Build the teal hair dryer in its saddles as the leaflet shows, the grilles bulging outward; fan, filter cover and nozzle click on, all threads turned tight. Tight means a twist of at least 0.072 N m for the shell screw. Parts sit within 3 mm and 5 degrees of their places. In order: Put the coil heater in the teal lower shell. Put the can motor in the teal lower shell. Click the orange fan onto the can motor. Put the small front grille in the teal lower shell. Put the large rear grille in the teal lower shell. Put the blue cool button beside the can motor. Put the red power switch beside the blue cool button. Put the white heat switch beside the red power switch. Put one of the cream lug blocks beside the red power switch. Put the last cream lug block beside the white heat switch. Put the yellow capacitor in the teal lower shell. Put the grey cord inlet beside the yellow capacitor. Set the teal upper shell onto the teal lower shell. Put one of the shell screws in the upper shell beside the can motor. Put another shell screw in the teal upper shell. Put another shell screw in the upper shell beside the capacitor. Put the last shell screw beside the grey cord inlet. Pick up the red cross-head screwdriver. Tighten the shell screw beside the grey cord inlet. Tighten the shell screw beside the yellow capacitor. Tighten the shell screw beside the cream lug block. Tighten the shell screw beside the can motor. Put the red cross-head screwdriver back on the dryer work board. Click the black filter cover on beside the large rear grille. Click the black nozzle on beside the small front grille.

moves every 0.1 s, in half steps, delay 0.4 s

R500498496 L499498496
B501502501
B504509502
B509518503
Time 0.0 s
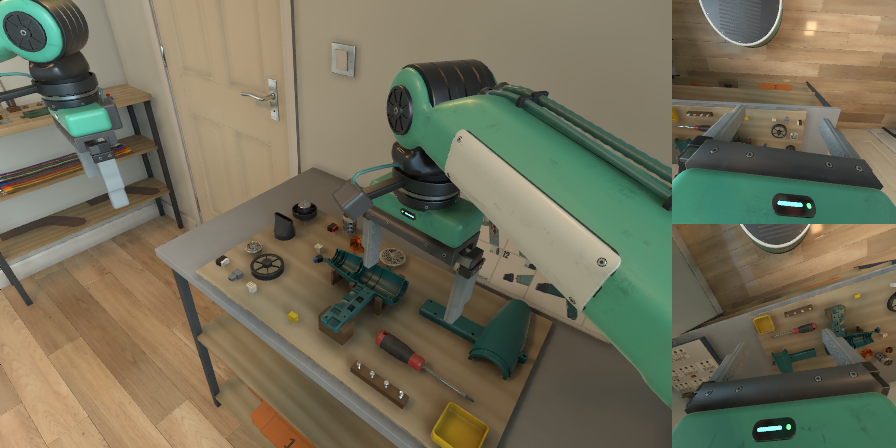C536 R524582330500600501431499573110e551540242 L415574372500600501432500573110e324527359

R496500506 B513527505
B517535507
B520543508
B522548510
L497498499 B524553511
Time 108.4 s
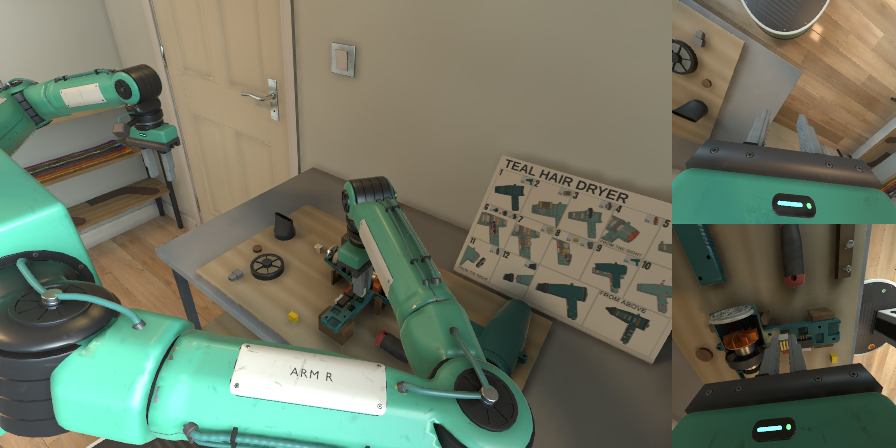C536 R516640387500600501438501422013e534595296 L397613453500600500406500533039e311581480

R498504494501502502500
R498506494
R499508496499502503500
R497510497
R497510499500500500500
R497510499
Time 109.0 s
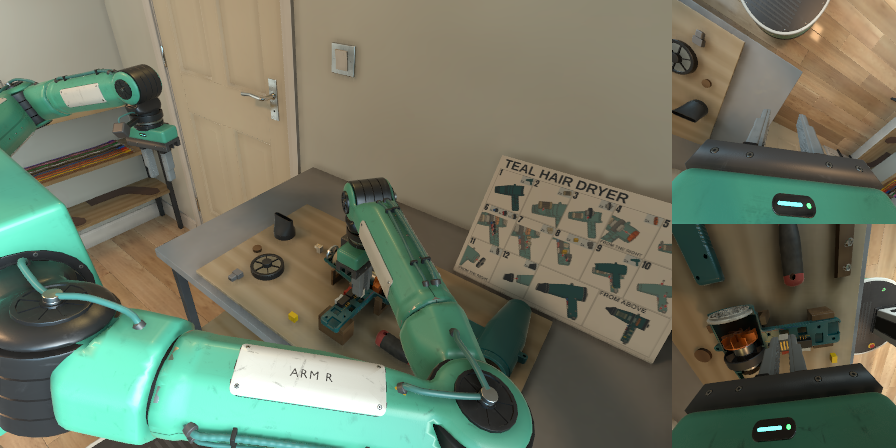C536 R516641387500600501437501422013e534595296 L397613453500600500406500533039e311581480

R499508498
R499508498
R499512498
R497508499
R497502499
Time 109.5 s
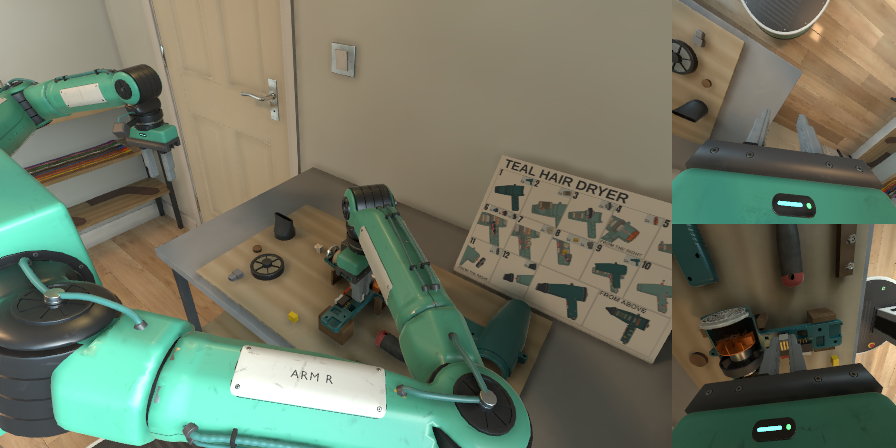C536 R515644387499600501437500423013e534596296 L397613453500600500406500533039e311581480

hold
hold
R499498498
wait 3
R497498499500500500510
R497498499500500500509
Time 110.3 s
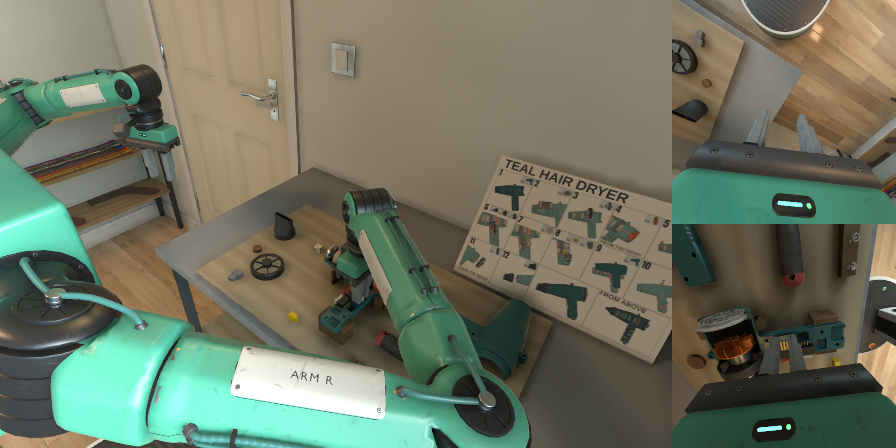C536 R516646387499600501437500423013e533597295 L397613453500600500406500533039e311581480

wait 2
R500494500
R500486500
R498478501
R496474501
R495470508
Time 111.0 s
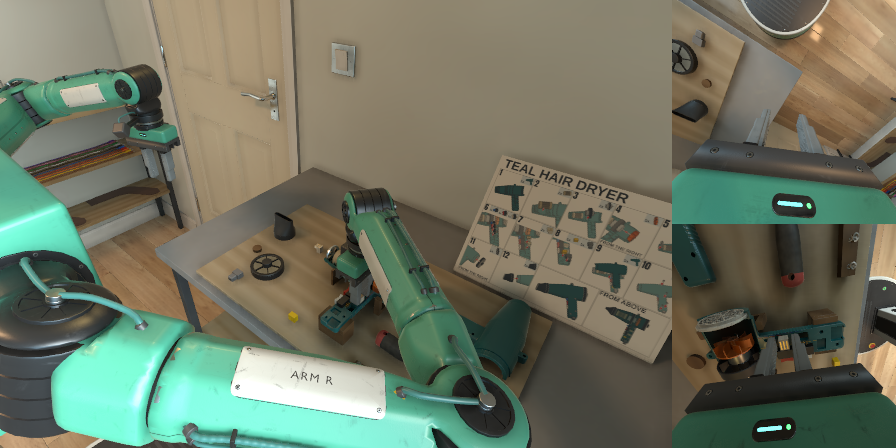C536 R515646387499600501437500423022e533597295 L397613453500600500406500533039e311581480

R488462524
R480454544500498500500
R471452564500496500500
R462464581499496498500
R456482593499496498500
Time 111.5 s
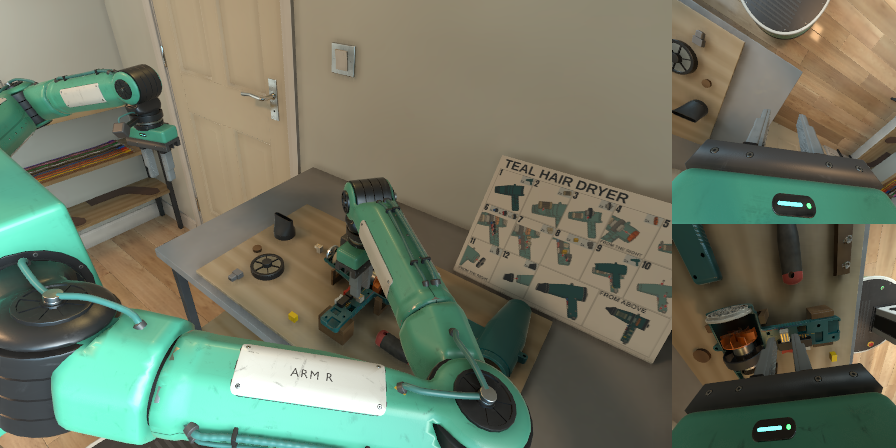C536 R515640388499600501437500423022e534595297 L397613453500600500406500533039e311581480

R454500599500496500500e482498607
R456516598500496500500
R457530595501496497500
R459546590501496497500
R463556578
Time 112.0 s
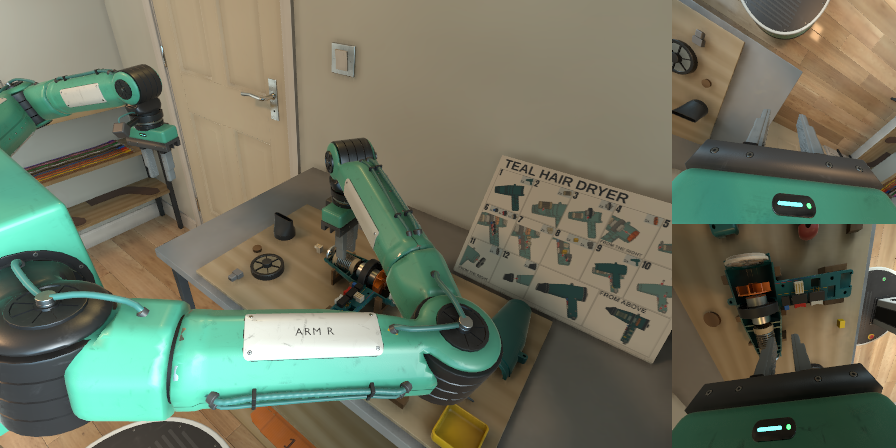C536 R506631410499600500439499420022e532593326 L397613453500600500406500533039e311581480

R471560560502498499500
R480554544502498499500
R488542526
R493526511
hold
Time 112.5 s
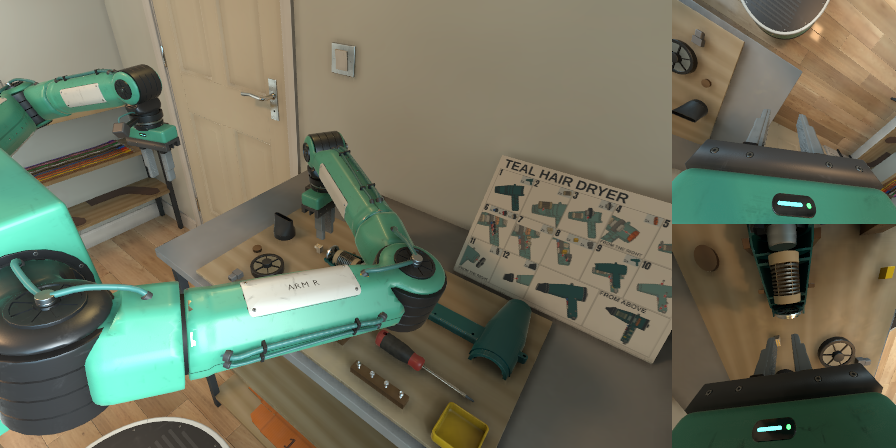C536 R495640433500600499442499419022e524597346 L397613453500600500406500533039e311581480

R499500498
hold
R501500497500498500500
hold
hold
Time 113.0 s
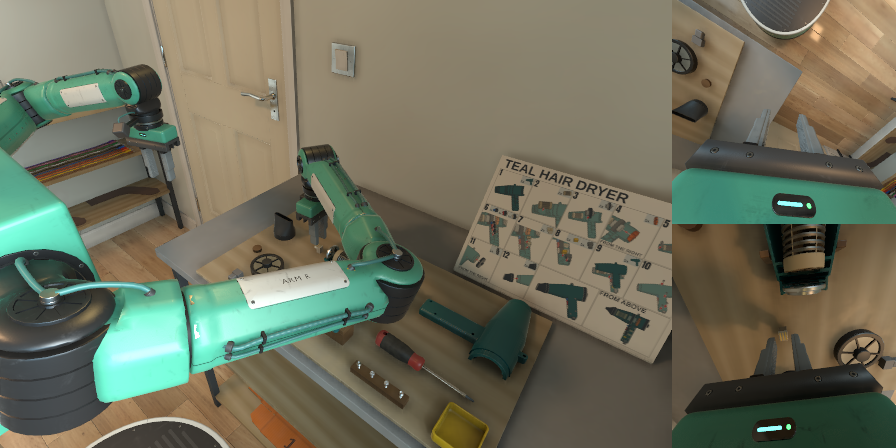C536 R492650441500600500442500418022e520602352 L397613453500600500406500533039e311581480

hold
hold
R500498496
hold
R501498497
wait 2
R501506497500502500504
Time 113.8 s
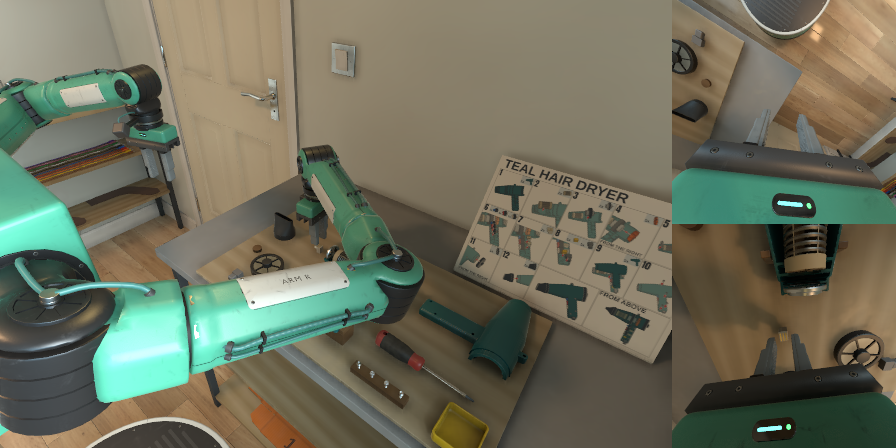C536 R492650440500600500443500418022e520602352 L397613453500600500406500533039e311581480

R501514497
R501520497
R499522498502502499500
R499518498
R499510498
hold
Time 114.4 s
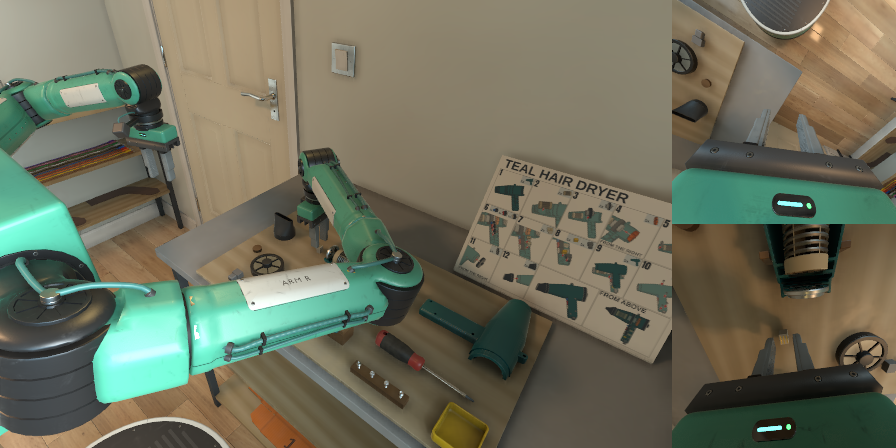C536 R493653440500600500442500418026e520603352 L397613453500600500406500533039e311581480

hold
hold
R500498496500500500483
hold
hold
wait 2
